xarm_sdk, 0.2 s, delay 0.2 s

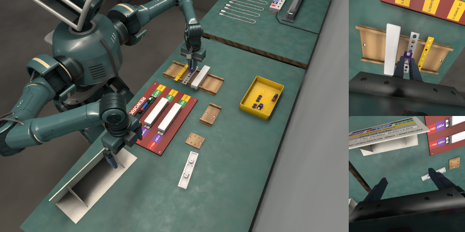R 460 -269 994, 0 0 -100, 0 100 0, 110. L 341 323 839, 0 1 -100, -100 -8 0, 14. Base. Camera 810 -506 1682, -35 50 -79, 83 56 -1
right.set_servo_cartesian([459.6, -268.6, 994.4, -180.0, 0.0, -180.0])
right.set_gripper_position(850)
left.set_servo_cartesian([341.2, 323.3, 839.3, 179.9, 0.4, -85.2])
left.set_gripper_position(108)
base.move(0.0, 0.0, 0.0)

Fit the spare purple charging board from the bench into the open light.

right.set_servo_cartesian([459.5, -268.8, 994.5, -180.0, 0.0, -180.0])
left.set_servo_cartesian([321.8, 225.5, 839.3, 179.8, 0.0, -85.1])
left.set_gripper_position(70)
